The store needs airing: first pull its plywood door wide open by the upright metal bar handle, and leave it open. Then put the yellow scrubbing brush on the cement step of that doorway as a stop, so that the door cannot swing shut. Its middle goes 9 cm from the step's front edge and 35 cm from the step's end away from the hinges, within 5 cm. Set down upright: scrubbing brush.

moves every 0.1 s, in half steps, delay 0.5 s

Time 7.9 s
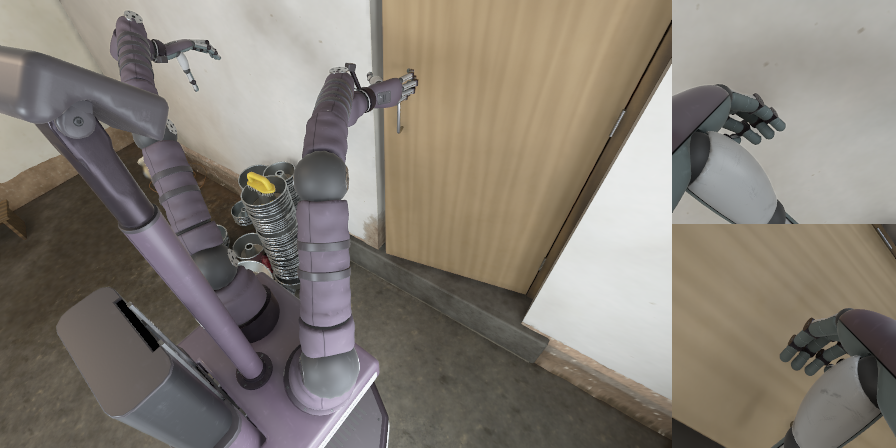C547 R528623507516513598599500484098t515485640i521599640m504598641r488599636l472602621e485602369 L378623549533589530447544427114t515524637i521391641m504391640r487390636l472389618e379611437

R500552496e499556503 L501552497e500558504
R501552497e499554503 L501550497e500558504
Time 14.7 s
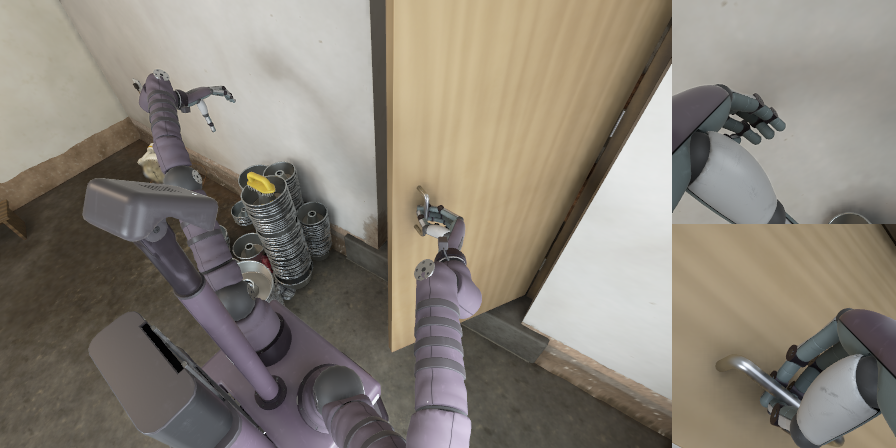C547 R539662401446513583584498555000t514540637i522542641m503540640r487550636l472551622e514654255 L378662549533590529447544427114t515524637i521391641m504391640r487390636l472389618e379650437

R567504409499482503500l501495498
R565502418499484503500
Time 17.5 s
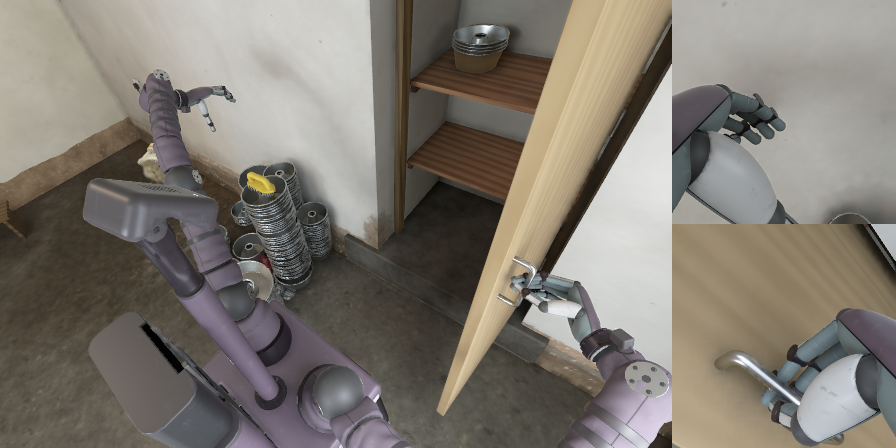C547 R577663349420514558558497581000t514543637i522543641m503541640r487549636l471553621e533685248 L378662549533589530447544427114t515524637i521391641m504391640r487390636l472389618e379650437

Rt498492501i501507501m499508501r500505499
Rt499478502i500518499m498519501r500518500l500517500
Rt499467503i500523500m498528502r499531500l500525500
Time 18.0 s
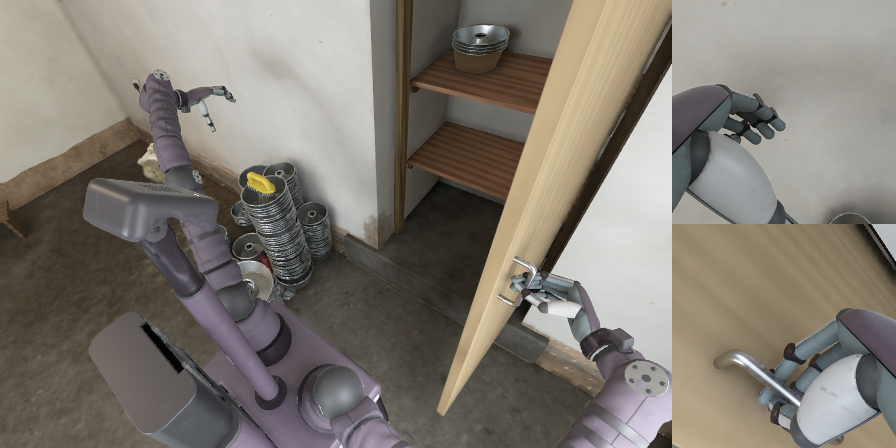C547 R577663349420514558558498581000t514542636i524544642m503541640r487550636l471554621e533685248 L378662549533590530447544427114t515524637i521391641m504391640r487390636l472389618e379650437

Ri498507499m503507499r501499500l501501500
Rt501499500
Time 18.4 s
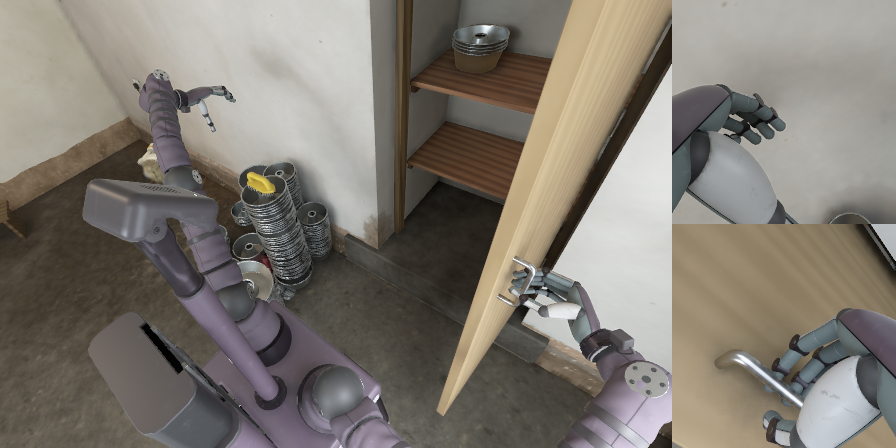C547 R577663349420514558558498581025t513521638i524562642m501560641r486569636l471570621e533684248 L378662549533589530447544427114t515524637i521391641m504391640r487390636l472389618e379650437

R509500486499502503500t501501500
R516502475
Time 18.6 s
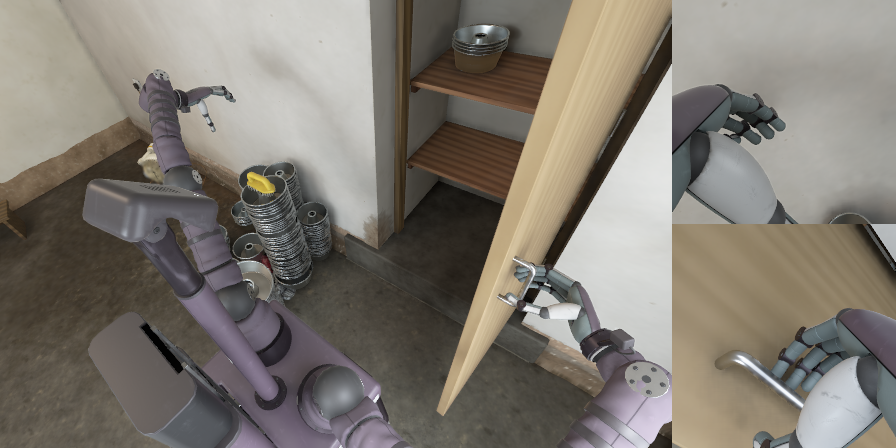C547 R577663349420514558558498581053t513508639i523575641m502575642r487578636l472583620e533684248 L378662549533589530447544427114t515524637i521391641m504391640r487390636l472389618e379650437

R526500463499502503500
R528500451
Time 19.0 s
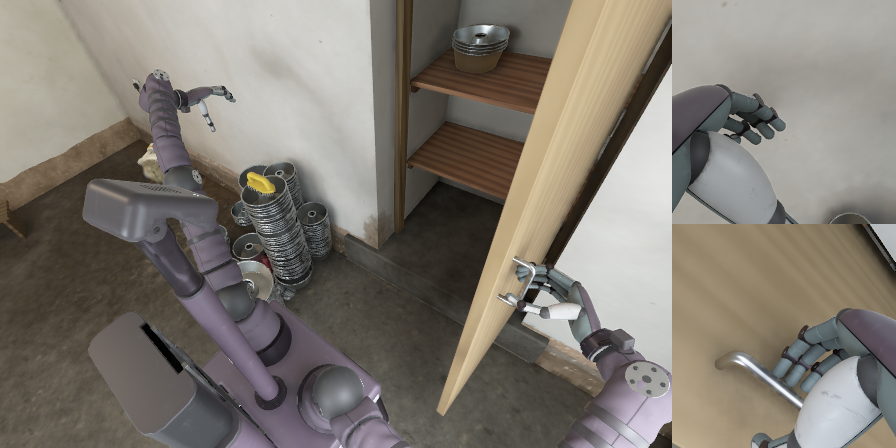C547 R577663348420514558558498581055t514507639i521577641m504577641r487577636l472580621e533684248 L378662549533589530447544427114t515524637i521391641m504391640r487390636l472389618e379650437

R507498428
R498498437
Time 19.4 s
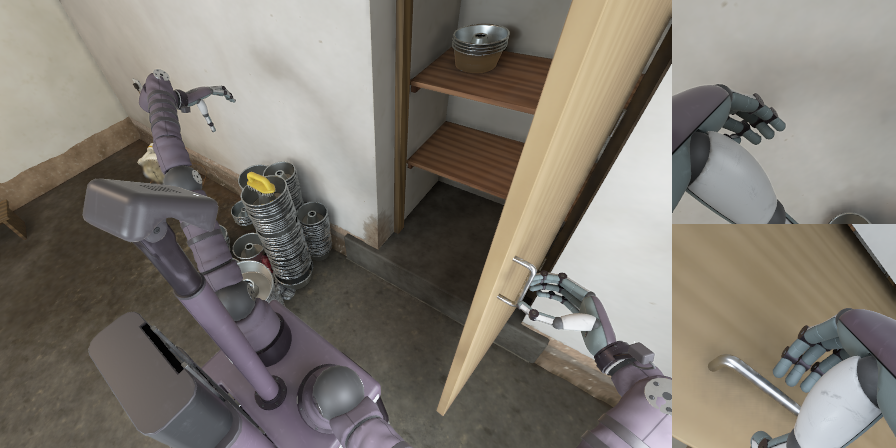C547 R582663342420513559559499580054t515508639i521577641m504577641r487577636l472580621e533685248 L378662549533589530447544427114t515524637i521391641m504391640r487390636l472389618e379650437

R498498479
hold
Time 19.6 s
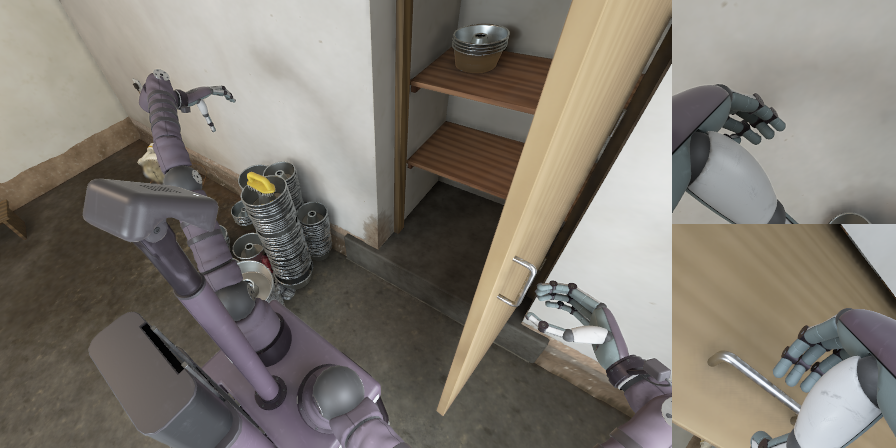C547 R583663336420513559560499580054t515508639i521577641m504577641r487577636l472580621e532686247 L378662549533589530447544427114t515524637i521391641m504391640r487390636l472389618e379650437

hold
hold
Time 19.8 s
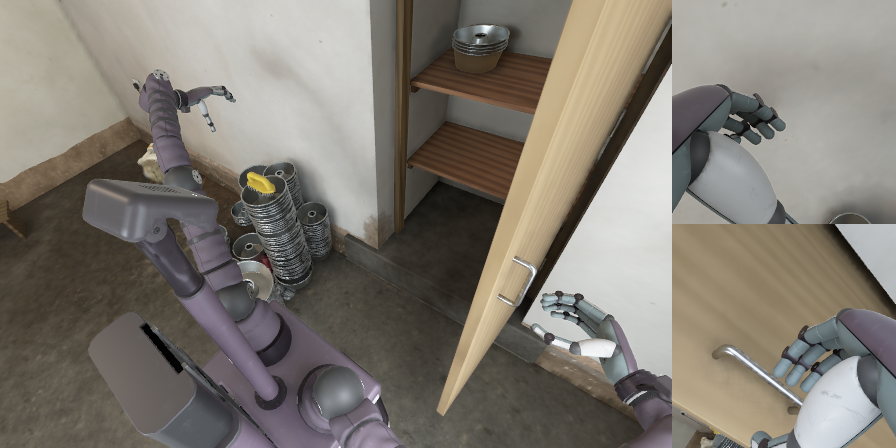C547 R583663330420513559559499580054t515508639i521577641m504577641r487577636l472580621e531686246 L378662549533589530447544427114t515524637i521391641m504391640r487390636l472389618e379650437

hold
hold
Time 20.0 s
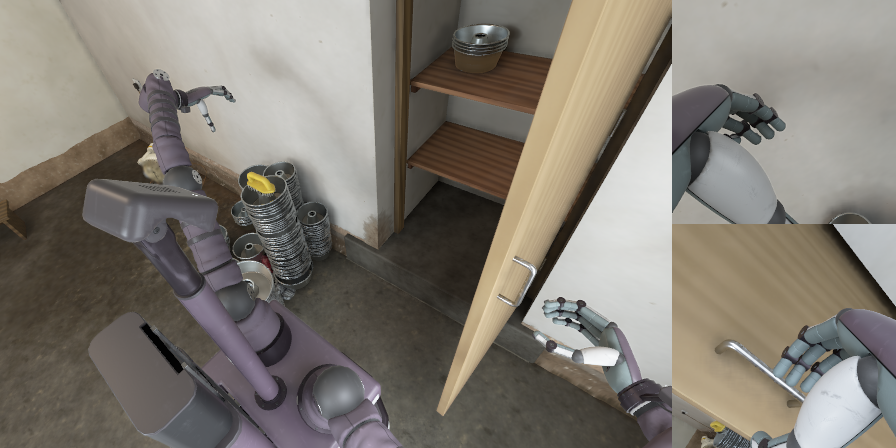C547 R583663327420513559559499580054t515508639i521577641m504577641r487577636l472580621e529686245 L378662549533589530447544427114t515524637i521391641m504391640r487390636l472389618e379650437

R498500501
R496502502
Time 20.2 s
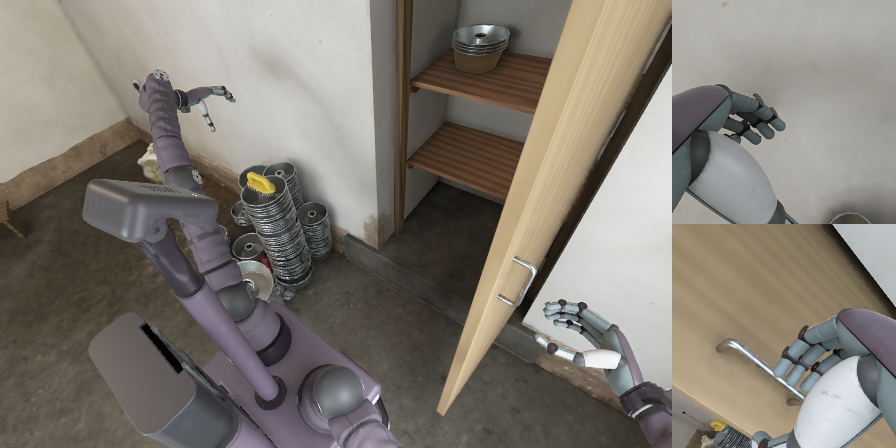C547 R583663327420513559559499580054t515508639i521577641m504577641r487577636l472580621e529687245 L378662549533589530447544427114t515524637i521391641m504391640r487390636l472389618e379650437

hold
R497500499
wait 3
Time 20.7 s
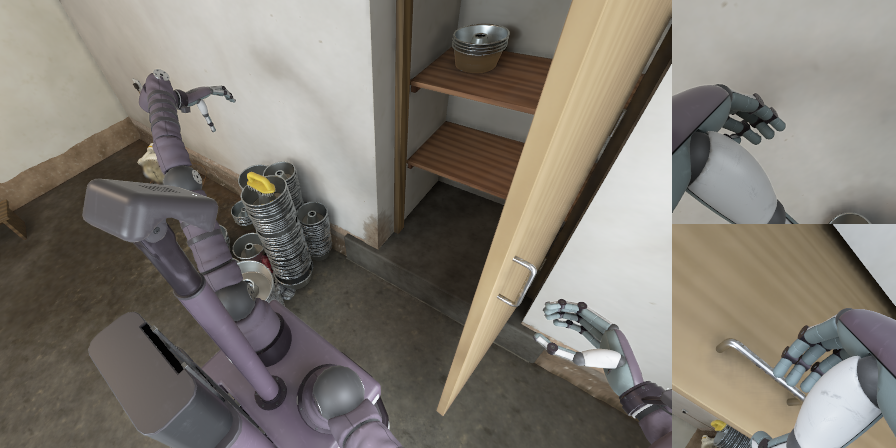C547 R583663327420513559559499581054t515508639i521577641m504577641r487577636l472580621e529687245 L378662549533589530447544427114t515524637i521391641m504391640r487390636l472389618e379650437

R499504498e502512499 L499504498e499508503
R499514498e502522499 L499514498e499518503
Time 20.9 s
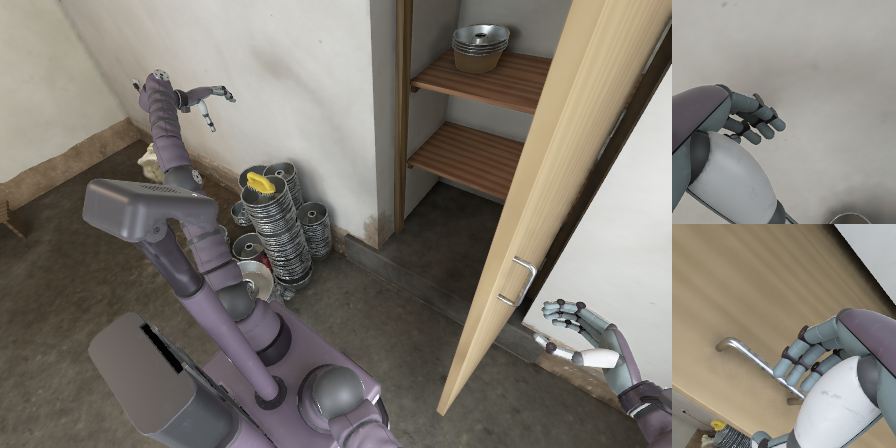C547 R582663327420513559559499581054t515508639i521577641m504577641r487577636l472580621e529687244 L378662549533589530447544427114t515524637i521391641m504391640r487390636l472389618e379650437

R500528500e502534499 L499528498e499530503
R500538500e500542500 L500538500e501540502
R500548500e500550500 L500550500e500546500
R499558498e499556498 L499558498e498550496
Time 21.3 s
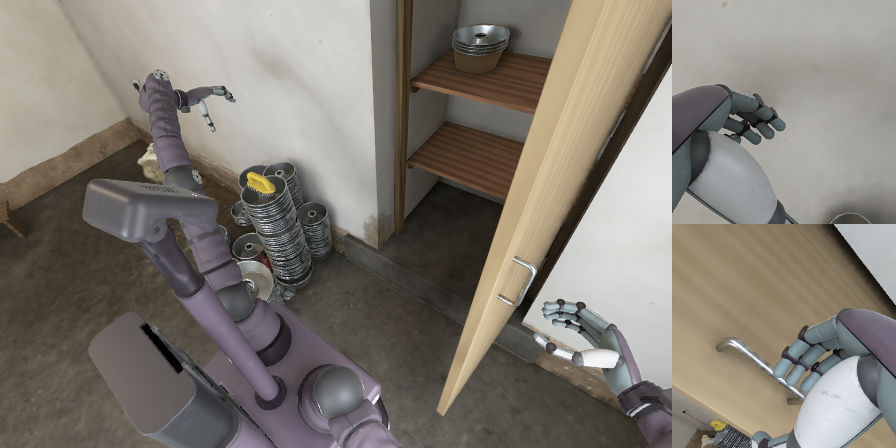C547 R582663327420513559559499581054t515508639i521577641m504577641r487577636l472580621e529687244 L378662549533589530447544427114t515524637i521391641m504391640r487390636l472389618e379650437

R499566498e498560496 L497566499e497550495
R499562498e498558496 L497560499e498550496
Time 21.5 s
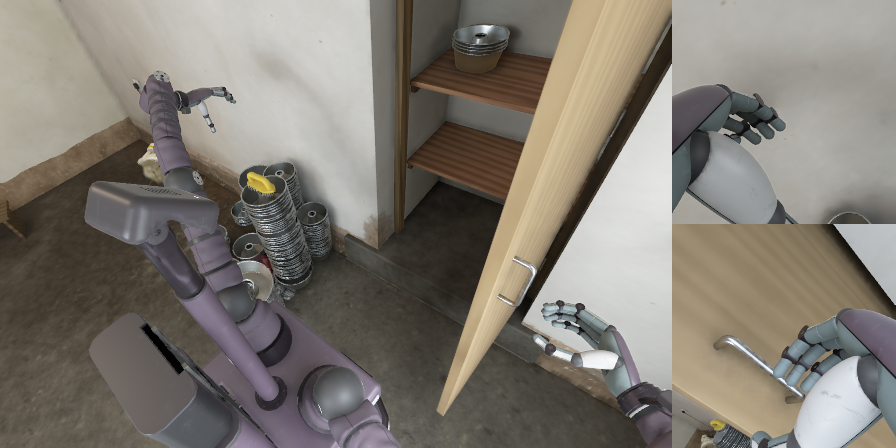C547 R582665327420513559559499580054t515508639i521577641m504577641r487577636l472580621e529688244 L378664548533589530447544427114t515524637i521391641m504391640r487390636l472389618e379652437

R499554498e499554498 L499554498e499550498
R498550501e500552500 L499550498e500552500
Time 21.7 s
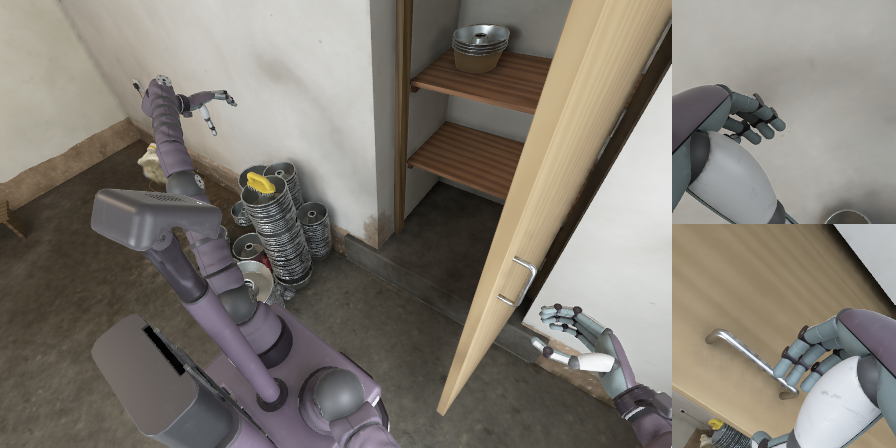C547 R582668327420513559559499580054t515508639i521577641m504577641r487577636l472580621e529692244 L378667549533589530447544427114t515524637i521391641m504391640r487390636l472389618e379655437

R497550499e500552500 L499552498e500554500
R498552501e500554500 L500554500e501554502
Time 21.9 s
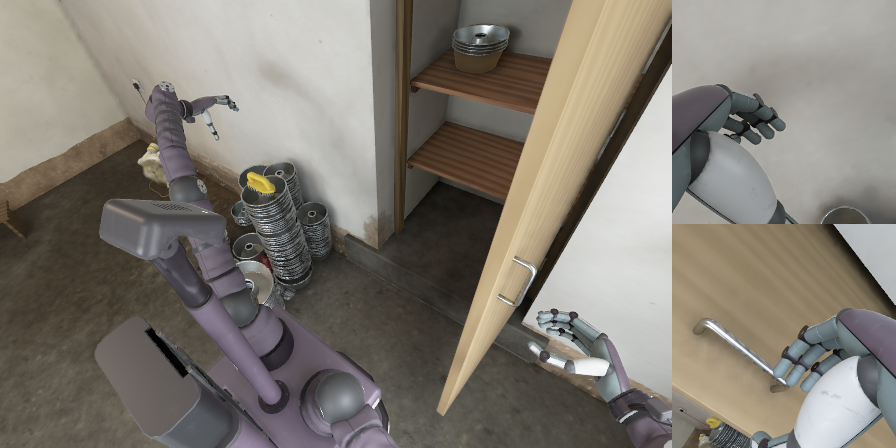C547 R582674327420513559559499581054t515508639i521577641m504577641r487577636l472580621e529696244 L378673549533589530447544427114t515524637i521391641m504391640r487390636l472389618e379659437

R499550498e500552500 L500550500e501554502
R499550498e500552500 L499550498e500552500
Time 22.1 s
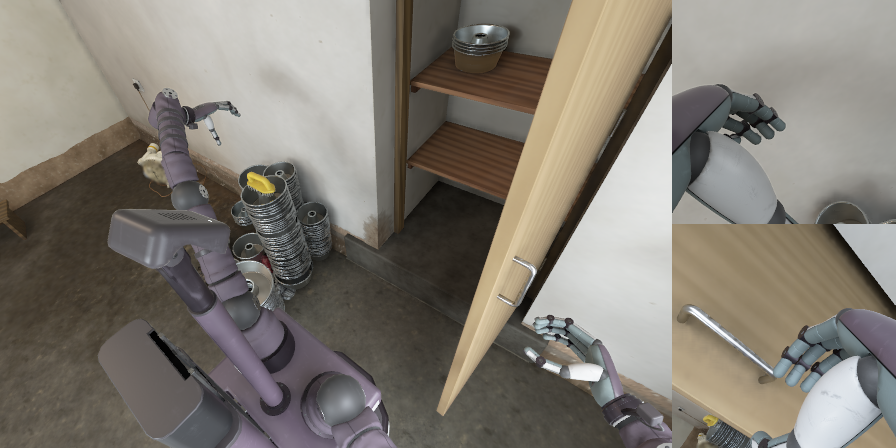C547 R583679327420513559559499580054t515508639i521577641m504577641r487577636l472580621e529702244 L378678549533589530447544427114t515524637i521391641m504391640r487390636l472389618e378663437

R499552498e500552500 L499552498e500552500
R499554498e500552500 L499554498e500552500
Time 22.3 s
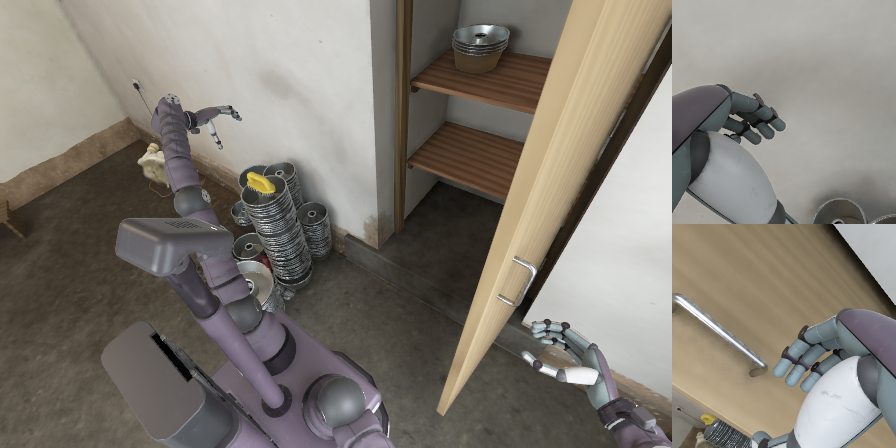C547 R582684327420513559559499580054t515508639i521577641m504577641r487577636l472580621e529706244 L378683549533589530447544427114t515524637i521391641m504391640r487390636l472389618e378668436

R500550500e500552500 L500550500e499554503
R500548500e500550500 L499548498e499554503
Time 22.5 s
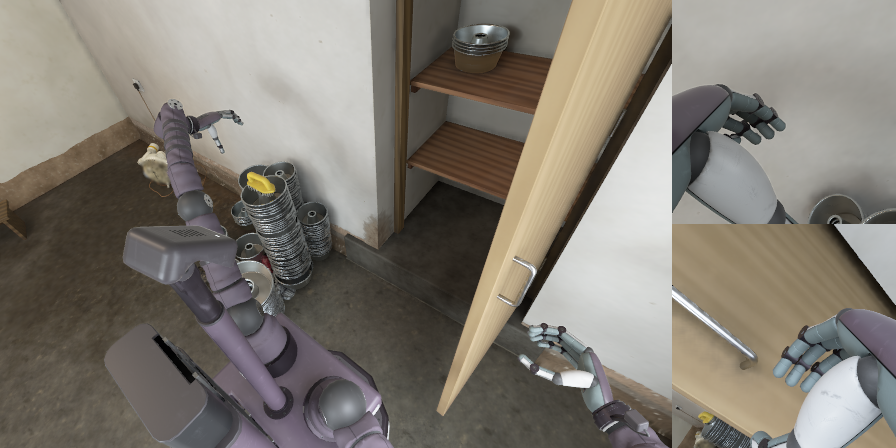C547 R582689327420513559559499581054t515508639i521577641m504577641r487577636l472580621e529711244 L378688549533589530447544427114t515524637i521391641m504391640r487390636l472389618e378673436

R500550500e500552500 L499552498e498554501
R499554498e500554500 L499554498e500554500
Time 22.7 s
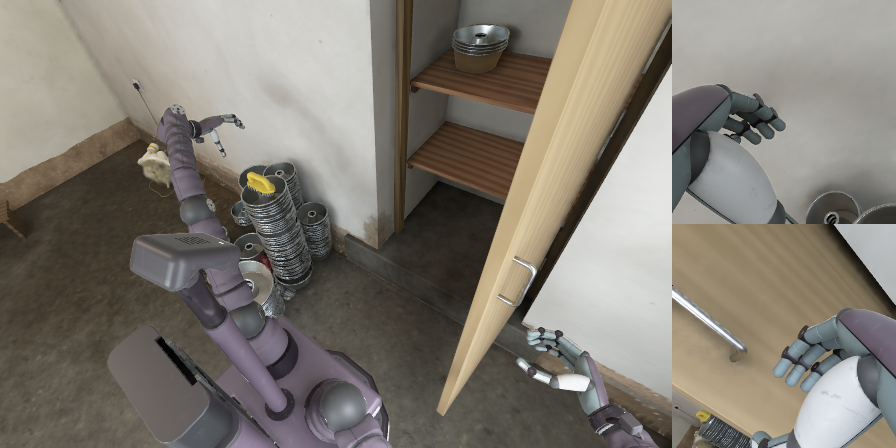C547 R582693327420513559559499581054t515508639i521577641m504577641r487577636l472580621e529716244 L378692549533589530447544427114t515524637i521391641m504391640r487390636l472389618e378677437

R499554498e500556500 L500554500e500556500
R499552498e500556500 L499552498e499556503
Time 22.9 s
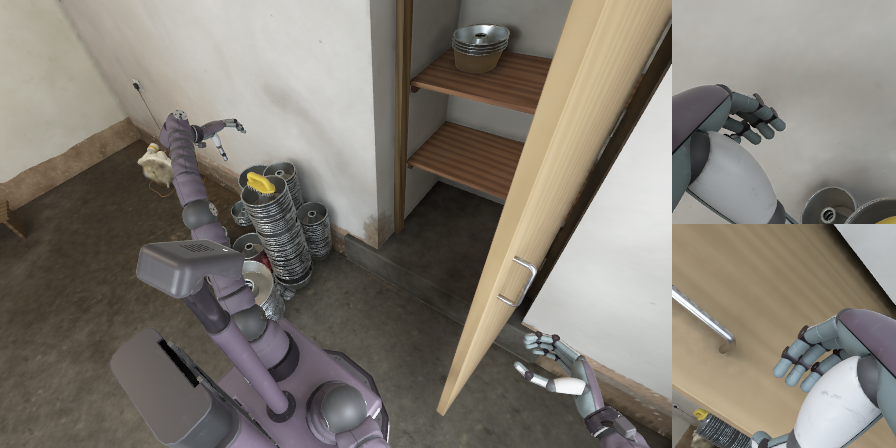C547 R582698327420513559559499581054t515508639i521577641m504577641r487577636l472580621e529720244 L378697549533589530447544427114t515524637i521391641m504391640r487390636l472389618e379682436

R500554500e500556500 L499554498e499556503
R500552500e500554500 L499552498e499556503
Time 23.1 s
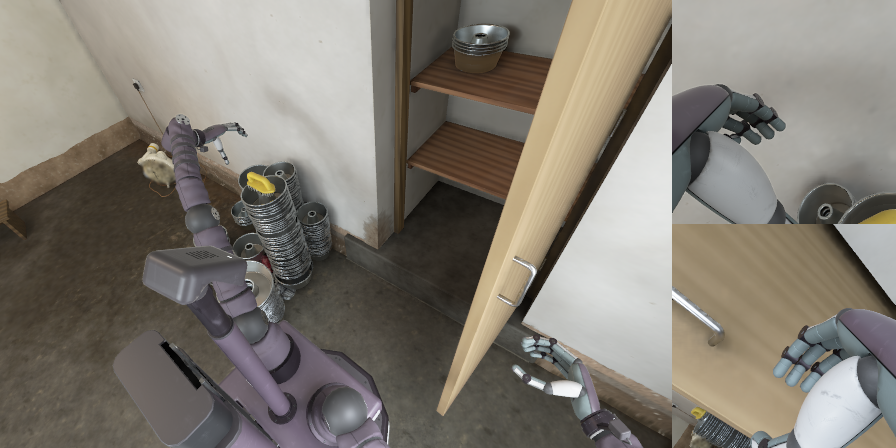C547 R582702327420513559559499581054t515508639i521577641m504577641r487577636l472580621e529725244 L378701549533589530447544427114t515524637i521391641m504391640r487390636l472389618e378686437

R500546500e501552502 L500546500e500558504
R497534499e501544502 L500536500e502554508
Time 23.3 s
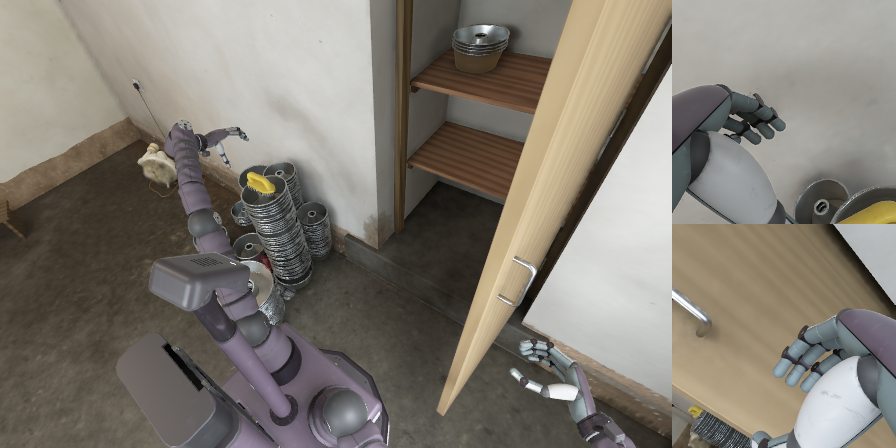C547 R582707327420513559559499581054t515508639i521577641m504577641r487577636l472580621e529730244 L378706549533589530447544427114t515524637i521391641m504391640r487390636l472389618e378691436

R497522499 L497522499e501538506
L499510498
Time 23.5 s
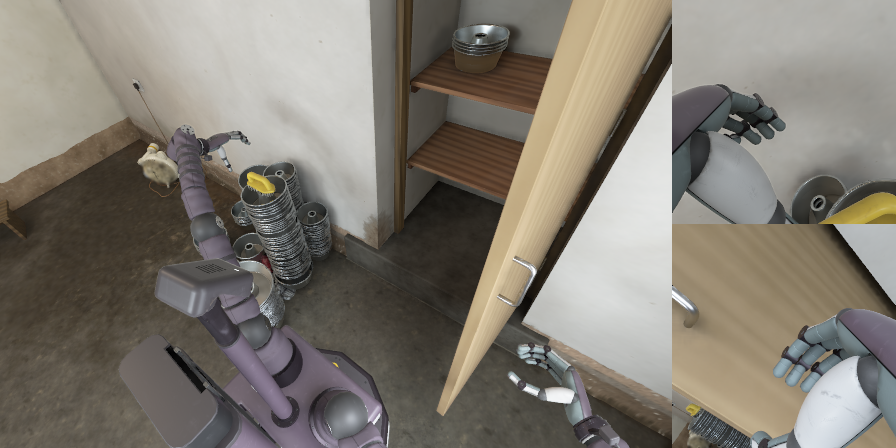C547 R582712327420513559559499581054t515508639i521577641m504577641r487577636l472580621e529734244 L378711548533589530447544427114t515524637i521391641m504391640r487390636l472389618e378696436

L497502499
hold
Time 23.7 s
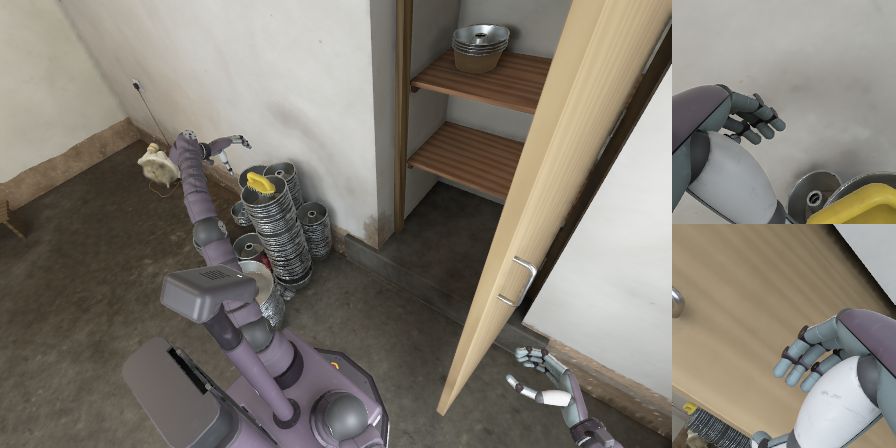C547 R583717327420513559559499580054t515508639i521577641m504577641r487577636l472580621e529739244 L378716548533589530447544427114t515524637i521391641m504391640r487390636l472389618e379701437

R500502500
hold
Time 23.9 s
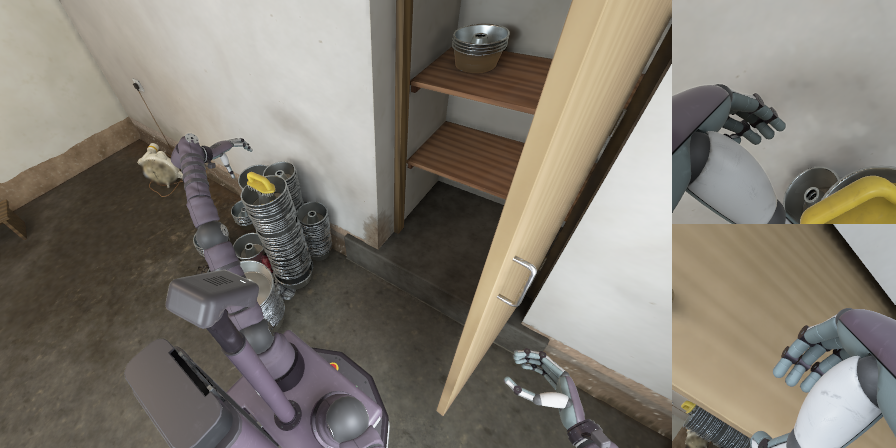C547 R582720327420513559559499581054t515508639i521577641m504577641r487577636l472580621e529744244 L378719549533590530447544427114t515524637i521391641m504391640r487390636l472389618e379706437

hold
L508514502t500494502i500507500m500507500r500507500l501505503
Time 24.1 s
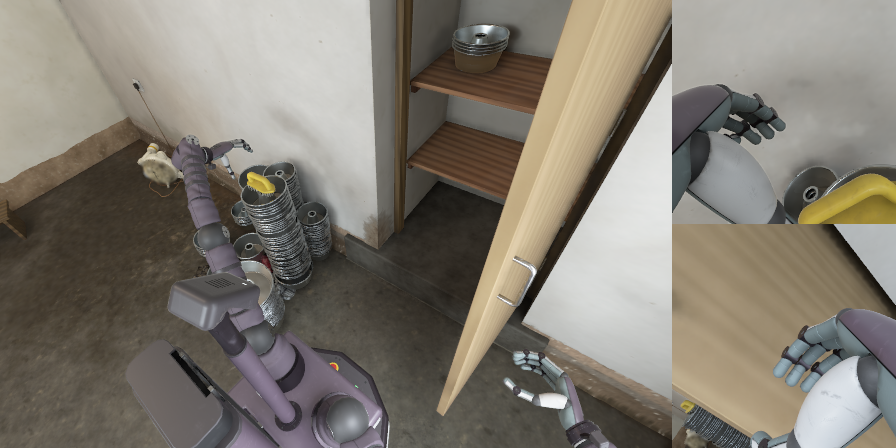C547 R582720327420513559559499581054t515508639i521577641m504577641r487577636l472580621e529745244 L378720548533589530447544427114t515524637i521391641m504391640r487390636l472389618e379708437

R499500498 L515532508t500489502i500512500m500512500r500512500l501510503
L526554511i500512500m500512500r500512500l500510502
L533568514t500487500i500512500m500512500r500512500l500512500
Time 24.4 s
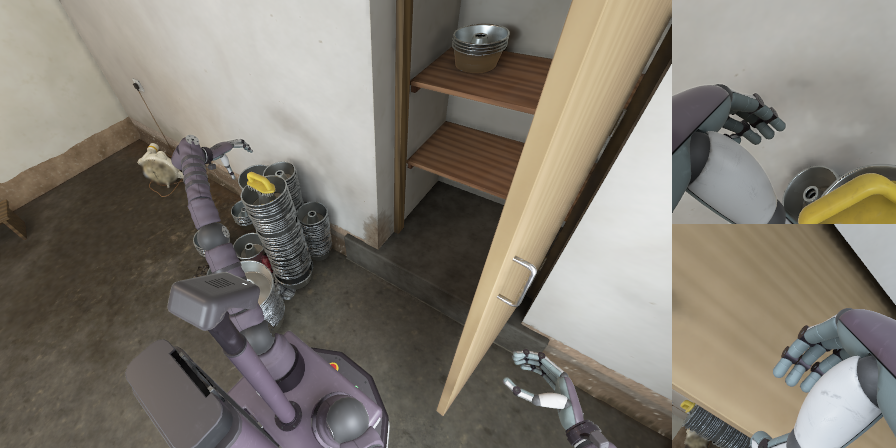C547 R582720327420513559559499581054t515508639i521577641m504577641r487577636l472580621e529745244 L378720549533589530447544427114t515524637i521391641m504391640r487390636l472389618e379708437

L535574518t500488500i500512500m500512500r500512500l500510499
L533568519t500488500i500512500m500512500r500512500l500511500
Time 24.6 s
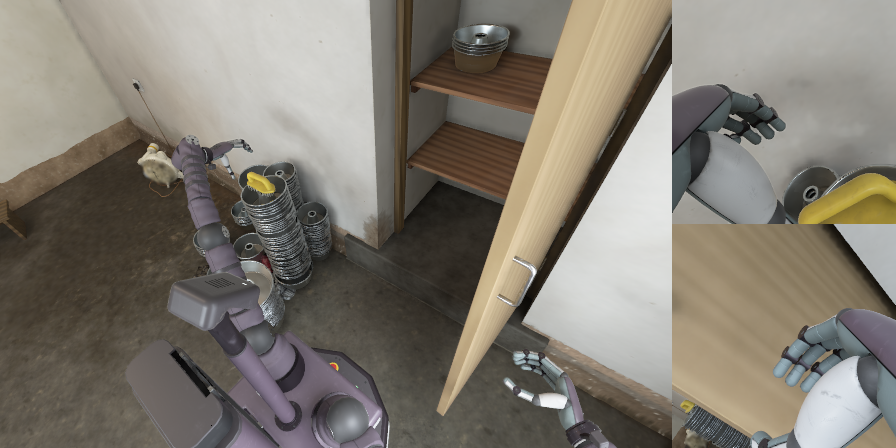C547 R582721327420513559559499581054t515508639i521577641m504577641r487577636l472580621e530745244 L378720549533589530447544427114t515524637i521391641m504391640r487390636l472389618e379708437

L526560518t500488500i500512500m500512500r500512500l500511500
L521550514t500488500i500512500m500512500r500512500l500512500
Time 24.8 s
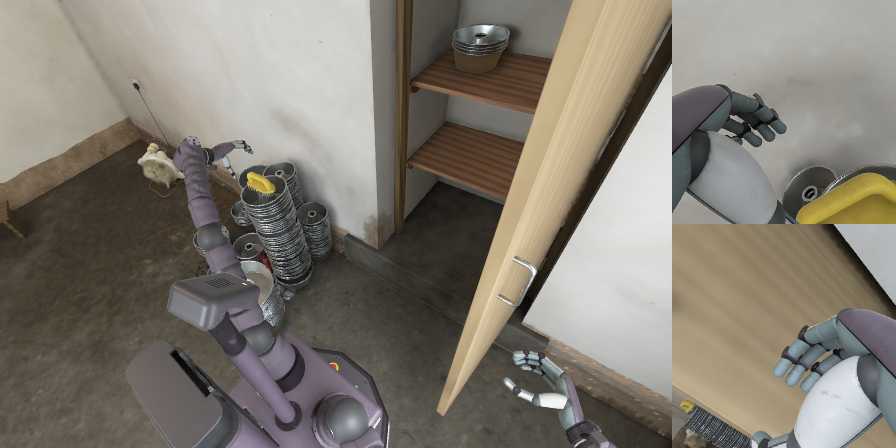C547 R582721327420513559559499581054t515508639i521577641m504577641r487577636l472580621e530745244 L379722549533589530447544428106t515519639i521398641m504397640r488397636l473394621e379707436

L515540510t500489500i500512500m500512500r500512500l500511500
L511528508t500492500i500512500m500512500r500512500l500511500
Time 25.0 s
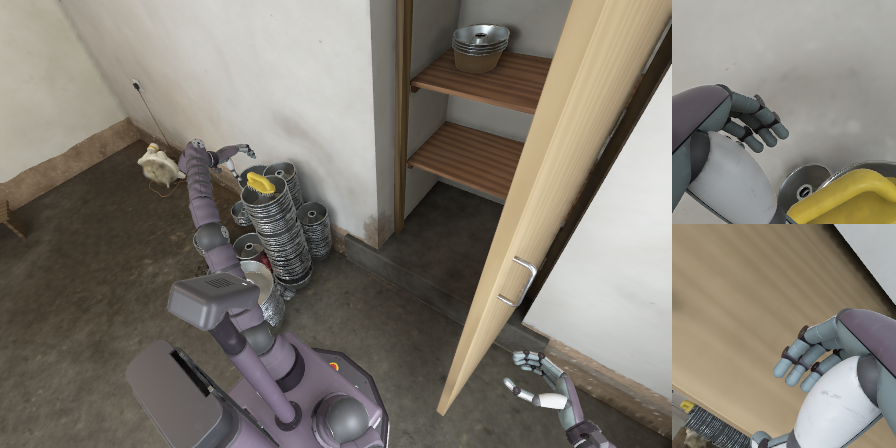C547 R582721327420513559559499581054t515508639i521577641m504577641r487577636l472580621e529745244 L382728550533589530447544427092t515512640i521405641m504404640r488404636l472402621e379706435

L506516506t500495500i500512500m500512500r500512500l500512500
Lt500496500i500512500m500512500r500512500l500512500
